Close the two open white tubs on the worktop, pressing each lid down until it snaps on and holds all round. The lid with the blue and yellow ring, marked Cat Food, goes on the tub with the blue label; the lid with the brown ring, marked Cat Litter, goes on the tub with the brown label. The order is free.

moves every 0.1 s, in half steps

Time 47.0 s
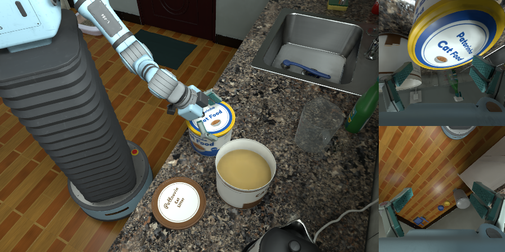C551 R347645309500600500594500533120e328607362 L512664387561578512505481598119e449636430

L500486500
L498472500502502500500
L497464504510516497500
L497464508518532496477
L495474511524542495500
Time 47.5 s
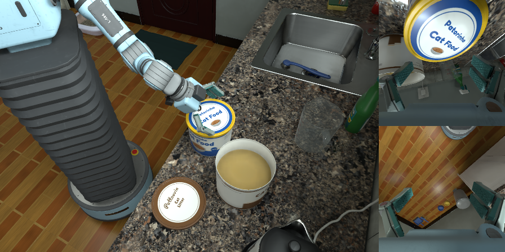C551 R347645308500600500594500533120e328607362 L511656388564576509520472594113e450636431

L493484511528544494460
L493490511529548492464
L495492511531554492460
L494496513537562491474
L492498513541568491462
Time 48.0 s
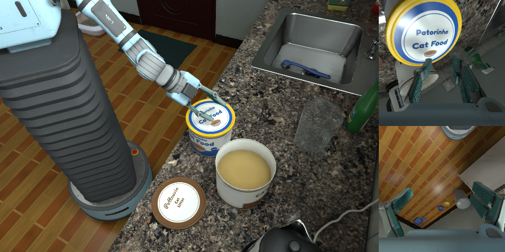C551 R347645308500600500594500533120e328607362 L509654391571570496557446562040e451641441

L492502513543572491500
L493506511543574492479
L493508511543574492500
L491510509543572491485
L491512509537564493500
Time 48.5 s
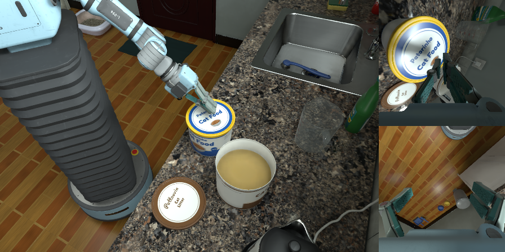C551 R347645309500600500594500533120e328607362 L507656393569569478569428493000e456641458

L493516507530550496500
L497526504516530498500
L500534502506512499500
L500532500
L498526498
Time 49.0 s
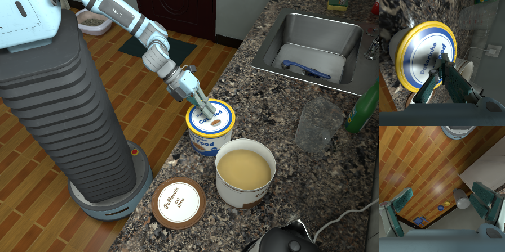C551 R347645309500600500594500533120e328607362 L506662394565570472565429473000e458640465

L498524500
L498526502
hold
L502524500
hold
hold
